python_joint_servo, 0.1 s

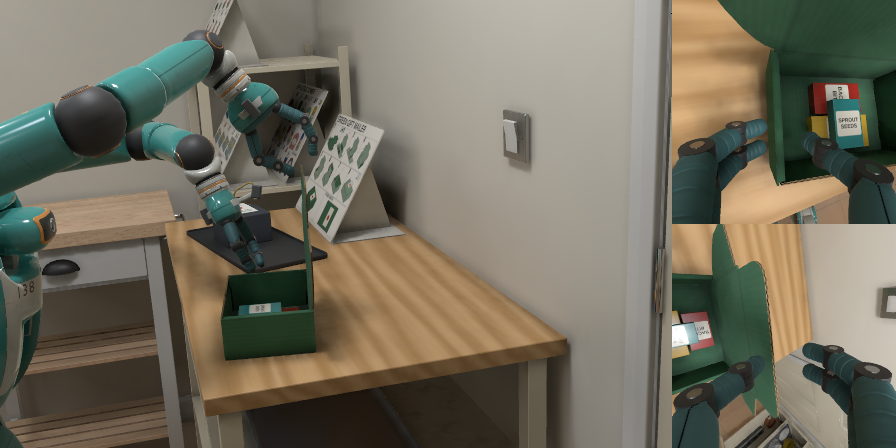R joints 114 33 -69 74 -109 86 -115, 618 4 309, 61 1 -79, 79 -1 61, 36, tips 0 -27 146, 12 26 147, -12 26 147. L joints 82 60 -66 111 -107 69 -22, 517 115 95, 38 -24 -89, -10 -97 21, 33, tips 0 25 145, 12 -24 146, -12 -25 146. Torso joints 478. Base. Camera 586 -1361 539, 6 97 -25, 99 -8 -6
right.servo_j([1.992, 0.583, -1.201, 1.289, -1.906, 1.510, -2.000])
right.gripper.move(0.036)
right.move_thumb(0.000, -0.027, 0.146)
right.move_index(0.012, 0.026, 0.147)
right.move_middle(-0.012, 0.026, 0.147)
left.servo_j([1.434, 1.047, -1.146, 1.935, -1.875, 1.206, -0.391])
left.gripper.move(0.033)
left.move_thumb(0.000, 0.025, 0.145)
left.move_index(0.012, -0.024, 0.146)
left.move_middle(-0.012, -0.025, 0.146)
torso.move(0.478)
base.move(0.000, 0.000, 0.000)

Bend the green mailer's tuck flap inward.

right.servo_j([1.956, 0.592, -1.215, 1.333, -1.922, 1.488, -1.973])
right.gripper.move(0.025)
right.move_thumb(0.000, -0.022, 0.146)
right.move_index(0.012, 0.022, 0.147)
right.move_middle(-0.012, 0.021, 0.147)
left.servo_j([1.385, 1.030, -1.169, 1.932, -1.939, 1.167, -0.378])
left.gripper.move(0.023)
left.move_thumb(0.000, 0.019, 0.145)
left.move_index(0.012, -0.018, 0.146)
left.move_middle(-0.012, -0.018, 0.146)
